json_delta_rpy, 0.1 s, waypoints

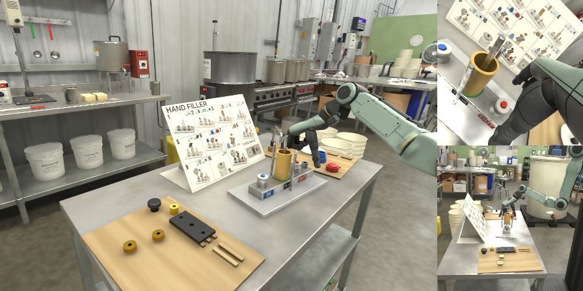R 549 -112 96, 0 1 -100, 99 17 0, 82, tips 20 -13 147, 20 123 149, 8 53 89, -13 49 79. Base. Camera 121 613 437, 71 -60 -36, -64 -77 3

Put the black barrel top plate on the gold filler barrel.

{"arm": {"position": {"x": 11.7, "y": 10.4, "z": 63.5}, "rotation": {"roll": -0.2, "pitch": 0.1, "yaw": 0.2}, "grip": 0.54, "thumb": {"thumb_x": -0.7, "thumb_y": 14.2, "thumb_z": 1.0}, "index": {"index_x": -0.9, "index_y": -14.7, "index_z": 1.1}, "middle": {"middle_x": 0.0, "middle_y": 0.1, "middle_z": -0.3}, "ring": {"ring_x": 0.0, "ring_y": -0.1, "ring_z": -0.4}}, "base": {"forward": 0.0, "left": 0.0, "turn_left": -0.1}}
